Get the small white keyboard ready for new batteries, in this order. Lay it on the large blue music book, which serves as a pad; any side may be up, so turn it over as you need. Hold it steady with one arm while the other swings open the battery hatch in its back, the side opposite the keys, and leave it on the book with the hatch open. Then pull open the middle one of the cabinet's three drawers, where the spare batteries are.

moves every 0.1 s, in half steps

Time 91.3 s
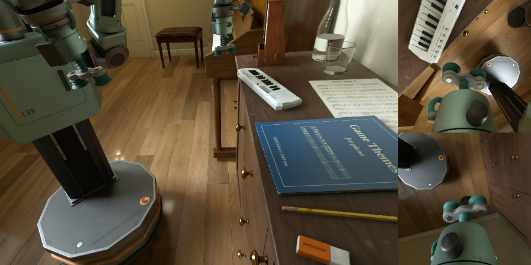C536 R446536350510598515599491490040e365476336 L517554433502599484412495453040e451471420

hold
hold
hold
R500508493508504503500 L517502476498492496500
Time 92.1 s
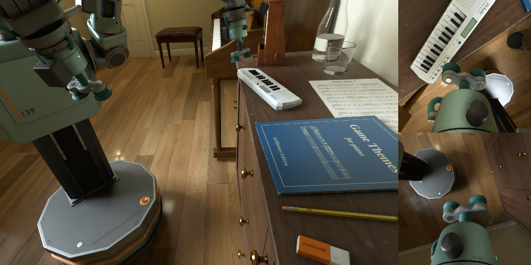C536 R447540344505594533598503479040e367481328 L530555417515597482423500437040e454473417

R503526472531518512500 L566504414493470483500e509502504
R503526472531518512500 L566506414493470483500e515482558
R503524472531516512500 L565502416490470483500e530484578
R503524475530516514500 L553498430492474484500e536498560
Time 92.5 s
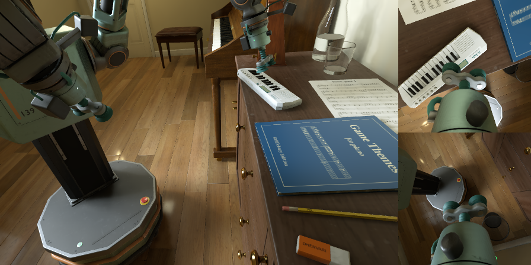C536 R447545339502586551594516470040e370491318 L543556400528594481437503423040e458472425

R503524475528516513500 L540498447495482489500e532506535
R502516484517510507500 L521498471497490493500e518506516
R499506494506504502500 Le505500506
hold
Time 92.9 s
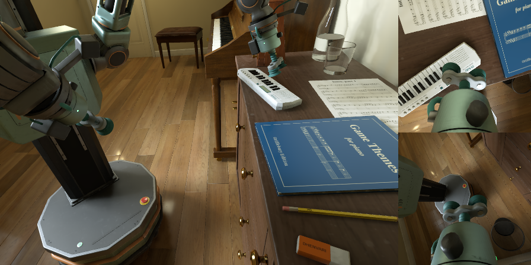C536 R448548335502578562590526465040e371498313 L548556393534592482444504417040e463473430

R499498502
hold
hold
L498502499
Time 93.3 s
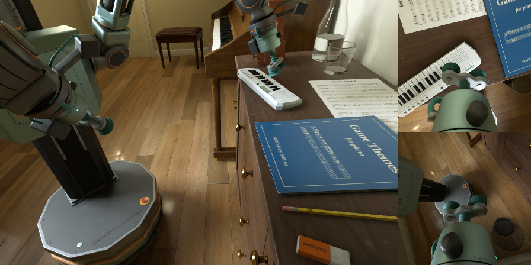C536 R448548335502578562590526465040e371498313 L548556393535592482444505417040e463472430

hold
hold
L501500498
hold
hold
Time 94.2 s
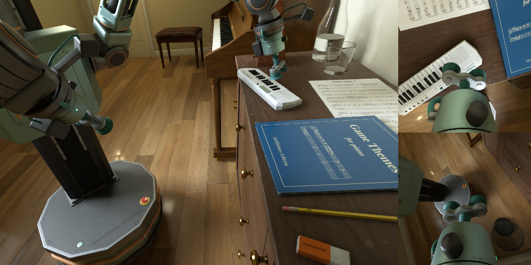C536 R448548335502578562590526465040e371498312 L550559393525596486444503418040e469477429

L516528492512498531500e559552490
L515528493513500529500e555556485
L513532495513500527500e550558482
L511536495510500524460e546556481
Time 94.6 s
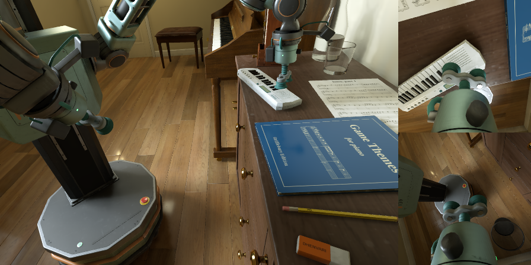C536 R448548335502578562590526465040e371498313 L553565391505600495444499417040e481489427

L507536497507500515500e531540488
L501534498e518524496
L498530499500500500500
L497524500
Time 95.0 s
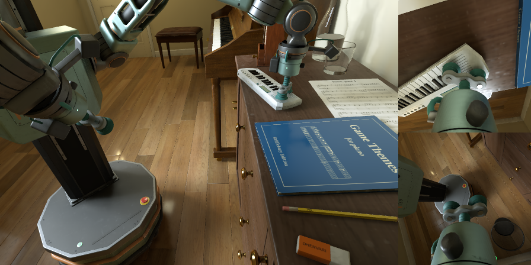C536 R448548335502578562590526465040e371498313 L554573391496600499444497417000e486495425

L497516500
hold
L500508500
hold
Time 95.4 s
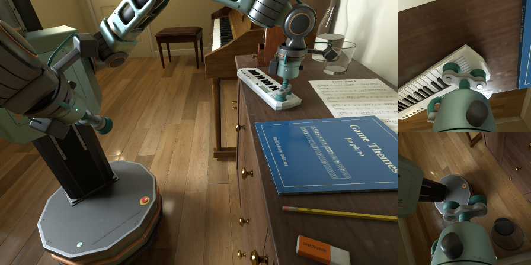C536 R448548335502578562590526465040e371498313 L554574391495600499444496417000e486496426

R501502498502502501500 L501502498
R503510490513508507500 L501476498
R503520478525514510500 L495446497500500497500e489478509
R503524472529516511500 L470424486493502500500
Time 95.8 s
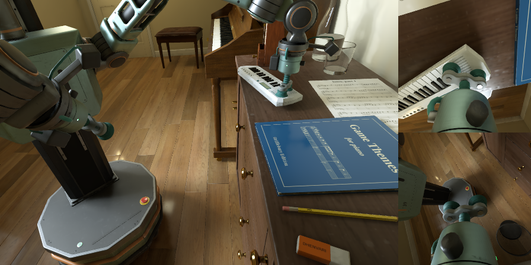C536 R448550333502572569587533463040e371503309 L554569391496600497443496418000e485493427

R501524471531516512500 L446418476484502501500
R501524474531518512500 L427426468480504500500
R504526473530518514500 L418442463477506501500
R504526471530518514500 L413450460476506503500e477466574
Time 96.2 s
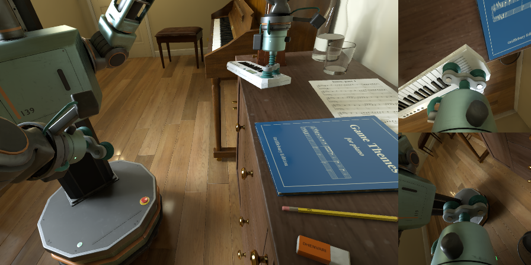C536 R449556327506555583578550462040e372515302 L539554384496598482440483422000e478482439

R503526472531518512500 L410450460475506504500e489482581
R501524474529518511500 L410450460473508503500e501498584
R503524472529516511500 L411452459469510502500e516516585
R504526473531516512500 L413454460468510504500e530536583
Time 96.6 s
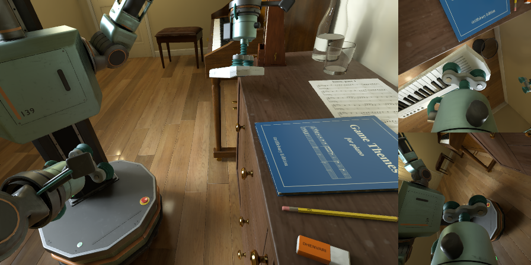C536 R449561321513536592568565465040e371528297 L520544375492592461436465432000e479481458

R504526473530518514500 L418458463468510504500e538550574
R503526472530518514500 L427464465466510503500e539558562
R503524472531518512500 L432468468466510503500e540564551
R504524473531518512500 L438474470466508503500e539568542
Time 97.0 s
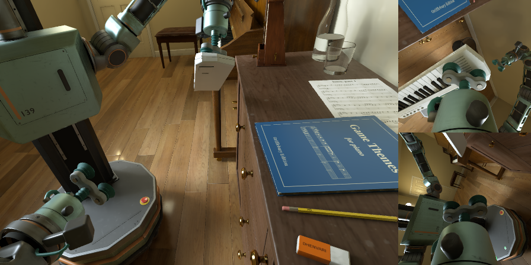C536 R450566315523516596557578473040e370541295 L503536367487578439431449449000e487494473

R503524472528516513500 L445478473465508504500e533566536
R501520478525514510500 L449480476465510504500e531564529
R502514487520510507500 L449478478463510503500e524558525
R507508510510506503500 L449480478463510503500e518550520
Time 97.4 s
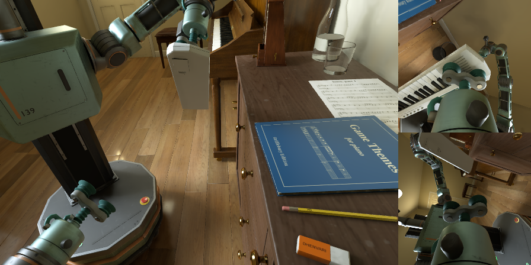C536 R451571310532501595548586483040e369551294 L492531362481559421429436470000e493507480

R515502538 L449480476465510504500
R521500560e499542504 L449480476465508504500
R523500568e493554503 L450482477465508504500
R518500557e490548503 L449482476465510504500
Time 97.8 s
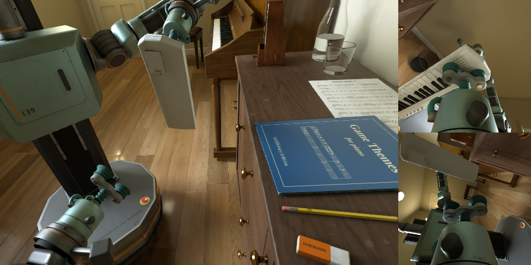C536 R455571320533500594547587484040e369560295 L482528358475538411428431491000e496515482

R513498541e495534504 L449482476466510503500
R504500518 L445482473466510503500
R496502502 L444482472466510503500
L449484471473508503500
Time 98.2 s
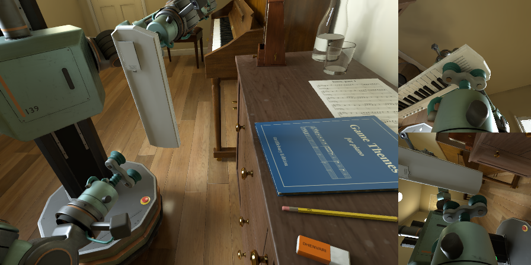C536 R459571329533501594547587483040e367565295 L473524354467512407430431516000e499519478

L457490474480506503500
L468496480
L480498486497500500500
hold
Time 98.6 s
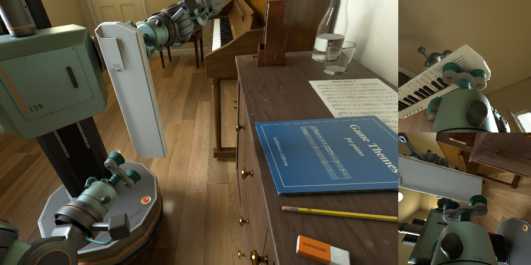C536 R458571328533500594547587483040e365565294 L467522351463499407431433528000e500517471

R493502495500500500500
hold
hold
hold
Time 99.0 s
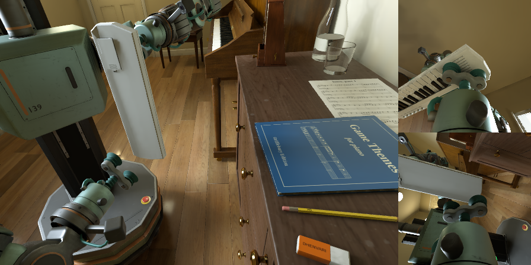C536 R457571328533500594547587483040e365565294 L466522350463500407431433528000e500517471

R502504501 L501500498502498504500
hold
R500504500
hold
hold
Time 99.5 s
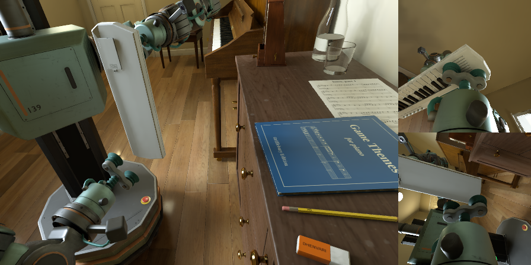C536 R457571328533500594547587483040e365565294 L466522350463500407432432527000e500518472

R507502525
R516502550500498500460
R519502563
R517502562500498500500
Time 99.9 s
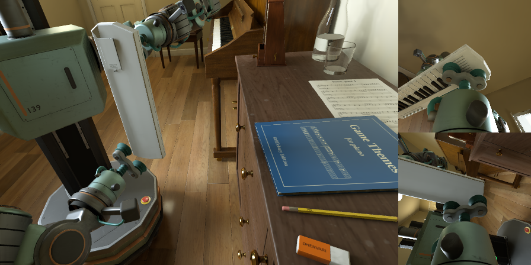C536 R460571335532500595547587484040e367570297 L466522350463500407432432527000e500518472

R515502548500498500500
R510500534
R506502526
R504502522
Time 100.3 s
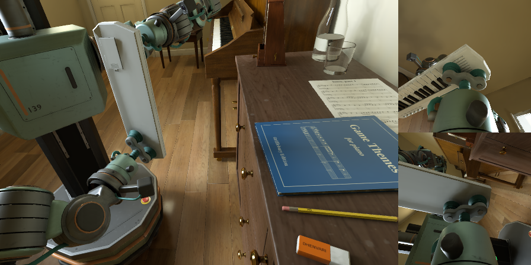C536 R463571346531501595547587484000e370575300 L467522350463499407432432527000e500518472

R501500513
hold
hold
L530504524
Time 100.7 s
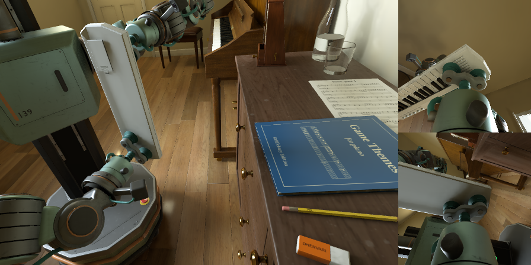C536 R462571346532498595548586485000e372575301 L464522349463502407431433526000e500520475

L513504509496500502530
R496498499
L493500493
L502502501496498502500
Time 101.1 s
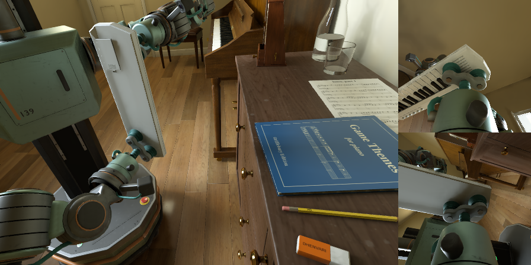C536 R463571347532499595548586485000e373575302 L466522350462502407431433527040e500520476

hold
hold
L498500499
hold
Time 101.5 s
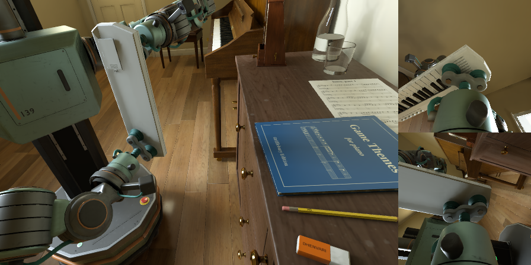C536 R463571347531499595548587485000e373575302 L466522350463500407432432527040e500521476

R501498498 L504498505
R491498474496500502500 L510490524
R481496447492500501500 L515474545
R478490438483504503500 L518444550
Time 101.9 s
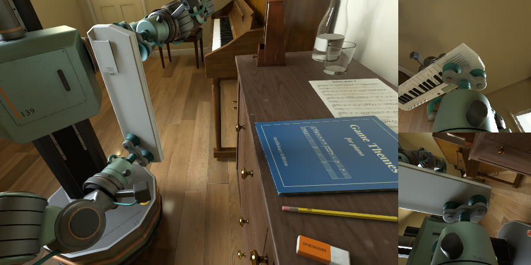C536 R462571343531501595547587483000e371571299 L468521353463500407432432527040e499523482

R479484443473506507500 L517418544
R485482460467506508500 L515406540501500498500
R490480476465506507500 L514410539505500496500
R494480484465506507500e486438485 L512430531514498490500
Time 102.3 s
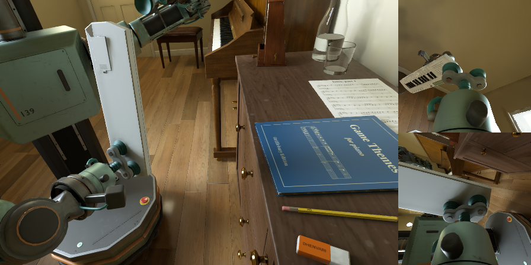C536 R458569332535522591542583464000e368558294 L471503363463501407431433527040e495521489

R494482484464506509500 L509458521522494486500
R493482483467508508500 L501494506527494483500
R493480483467508508500e489440495 L497526493530494482500e494464481
R493480483465506507500e490430497 L495542487530494482500e498468472
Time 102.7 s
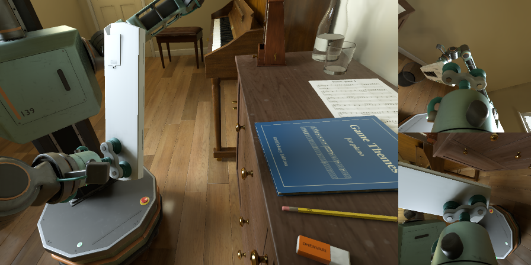C536 R457564328537550578534571438000e365544292 L472499365468524408422438511040e493512487

R494480484465506507500e493430503 L495544487531494480500e495462469
R493482485467506508500e497434508 L494544488531494480500
R494482484467508508500e495430511 L492542487531492480500
R494482484465508507500e495432514 L493544485531492480500
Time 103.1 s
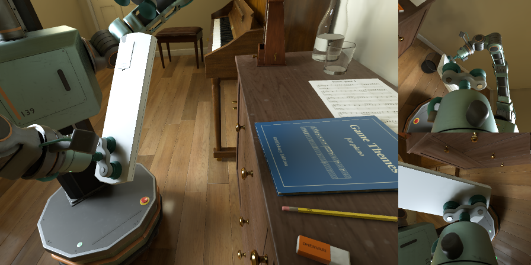C536 R455561324537571560526554420000e364529294 L471508362477548415414449494040e491503481

R494480484465506507500e499432519 L495544487530494482500e489458453
R493480485465506507500e500430524 L495544487530494482500e490460449
R494482484467508508500e497428528 L495544487531494480500
R493480483467508508500e500432532 L493544485531494480500
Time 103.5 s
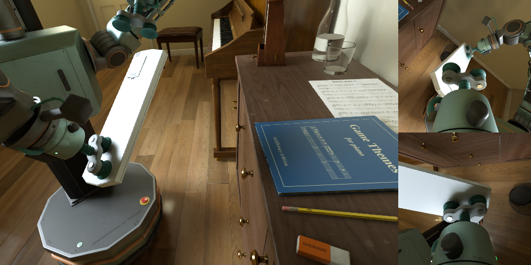C536 R454557321535587536519531407000e364513299 L470518359489569428409464480040e487493470

R493480483465506507500e503440534 L493542485528494481500
R493482483465506507500e506444536 L493544485528494481500
R493482485467506508500e507442542 L495544487531494480500
R493480485467508508500e507440549 L495542487531494480500
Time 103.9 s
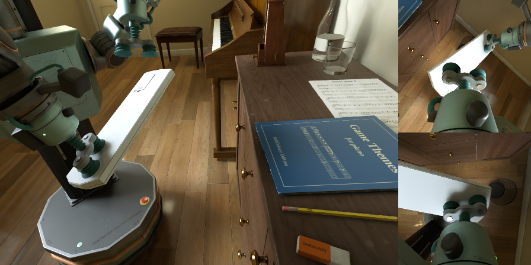C536 R453554317530595510513506401000e366500307 L468528356503584445406483470040e481483457

R493480483465508507500e507444552 L493542485530492482500
R493482483465506507500e511454550 L492544487530492482500
R493482485468506507500e511458550 L495544487528494481500
R495484487474506506500e508464547 L495536487523496485500
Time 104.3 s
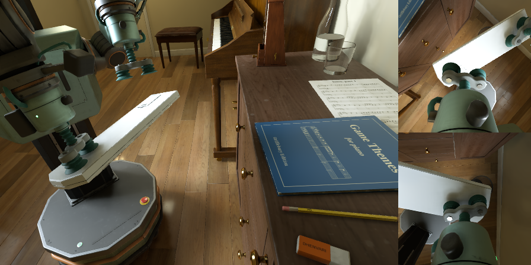C536 R451550313524596483508481402000e368489319 L467538353517592466407504464040e471476441

R497488490480504503500e507474535 L496524492518496488500
R498492496e503488517 L498512496
R500496500497500500500 L500504497
R500498500 L500500500500500500500
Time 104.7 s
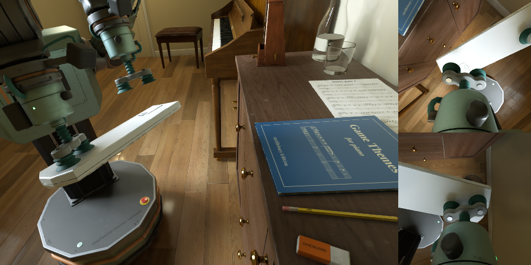C536 R451549312522594474507472404000e369486324 L466541351522594474408511463040e467474434

R500498500503502500500
hold
hold
R500498500501500498500 L500500500
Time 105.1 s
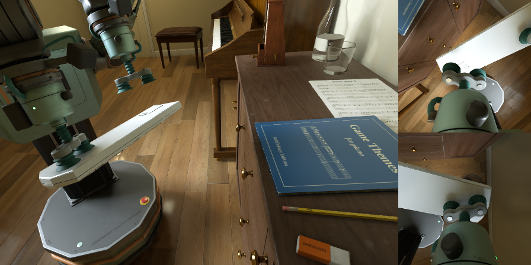C536 R451549312522594474506472404000e369486324 L466541351522594474408511463040e467474434

hold
hold
L499500502
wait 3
L505520493
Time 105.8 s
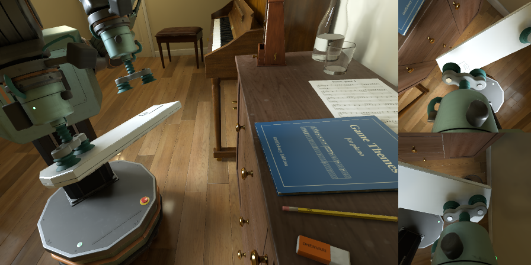C536 R451548312522594474506472404000e369486324 L466541352522594474408511463040e467474435

L511540488500502497460
R500500500 L512548487
L509544487498500499500
L507536490498500499500
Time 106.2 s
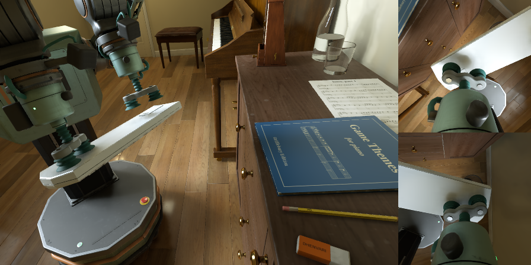C536 R451549312522594474506472404000e369486324 L469550349523594473408512463000e470478430

L506526492
L506522495
L506522495
hold
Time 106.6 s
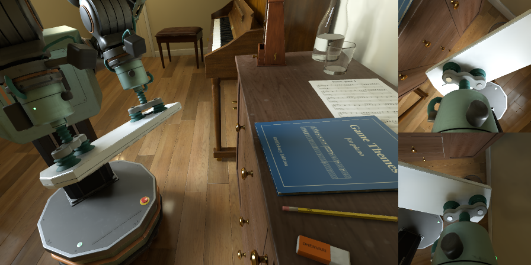C536 R451549312522594473506471405000e369486324 L470555347523593473408512464000e472480428

L503506500
hold
hold
R500498500503500500530
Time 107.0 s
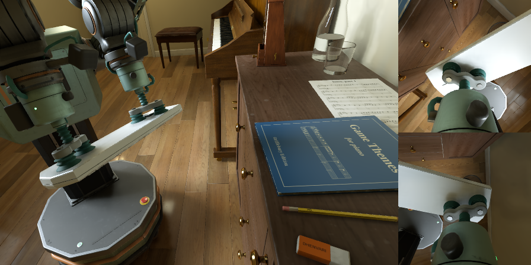C536 R451549312522594472506470405000e369486324 L470556347522593472407511464000e473480428

hold
hold
hold
hold
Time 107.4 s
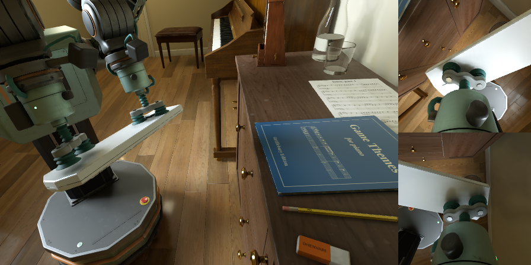C536 R451549312522594473506471405040e369486324 L470557347523594474408513463000e472480427

R499500502503500500500
hold
R500500500 L500498500
R499486504501500498500 L515496503500498500500
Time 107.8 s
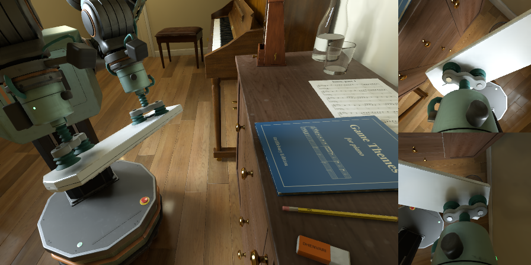C536 R451549312522594474506472404040e369486324 L470557347523593473408513463000e472480427

R500462514501498496500 L541492512500494503500
R511456525502498487500 L566488518500490507500
R536474533506498475500 L586486524501486508500
R552496530509498470500 L597486525501482508500
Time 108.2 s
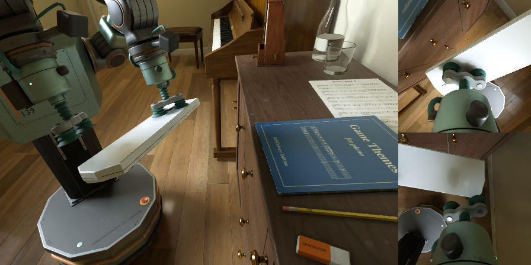C536 R454542317532592476505474404040e366484324 L483555351521595476411509456000e476482432

R557506526510496468500 L600486525501482508500
R557508526510496465500 L599486527501482508500
R558508529508498464500 L598482528501482508500
R558508529508498464500 L597482525501482508500
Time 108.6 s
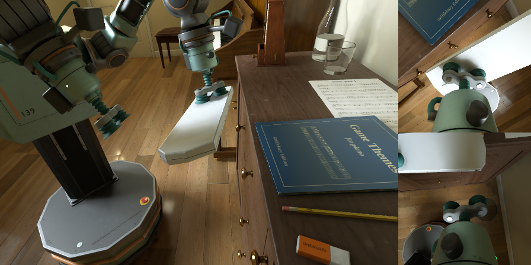C536 R467543323554582484501480402040e367490317 L505552356517597481418503443000e480485436

R557510526509496467500 L599484524501484508500
R557510526509496467500 L600492522505484511500
R557510526508496464500 L599504519507484515500
R557510526508496464500 L592522512512486518500
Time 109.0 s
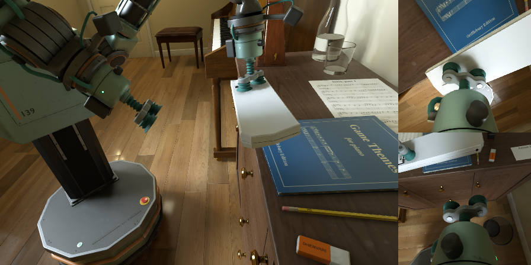C536 R479545329573567490499486401040e370497313 L527550362509599486426497433000e482489428

R557510526509496467500 L580542498515488523500
R557512526509496467500 L558548487517494522500
R557512526510496465500 L536542481514498518500
R556508528508498464500 L517526487509500511500
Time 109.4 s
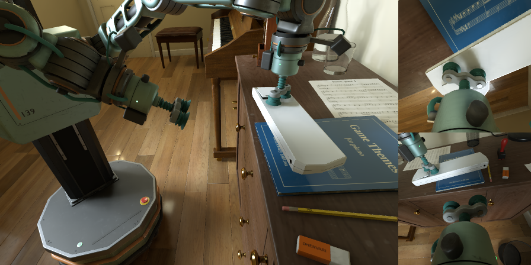C536 R490547334586550496500493400040e375507309 L540559361494600497431493428000e480507402

R555506530508498464500 L505510496
R549508528508496469500 L502500501500502500500
R538506520505498476500 L500498500498502499500
R523506512503498485500
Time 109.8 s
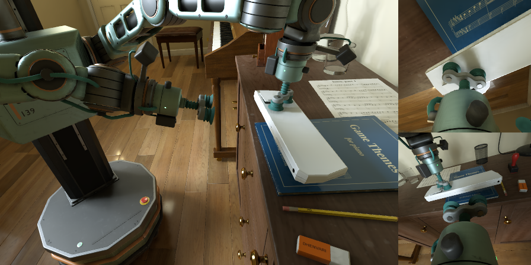C536 R503549340596527500501499400040e382518309 L541562360490599500431493428000e480511399

L499496502498502499500
R502500501500500497500
hold
L500498500498502499500
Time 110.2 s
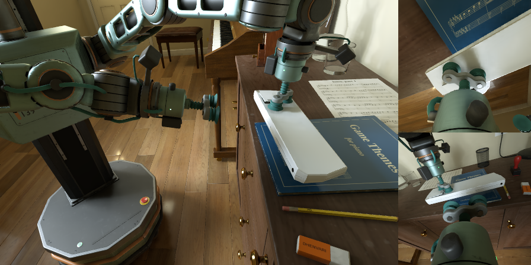C536 R504549341597524501501500400040e383520309 L541562360490600500431493428000e480510399

hold
hold
hold
R499498502
R499496502
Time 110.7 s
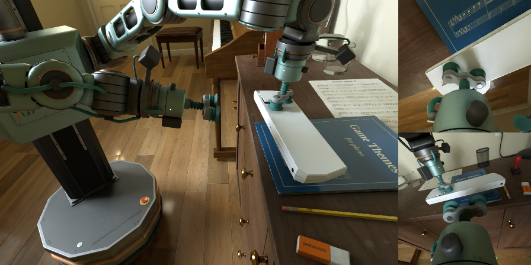C536 R504549341597524501501500400040e383520309 L541562360490600500431493428000e480510400

L500496500
hold
hold
hold
L501514498499504504500
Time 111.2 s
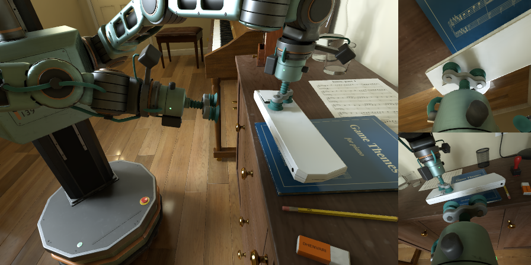C536 R504549341597524501501500400040e383520309 L541562360490600500431493428000e480510400

L503530500500504510500
L503534500500504510500
L502528501501502506500
L500520500499502502500
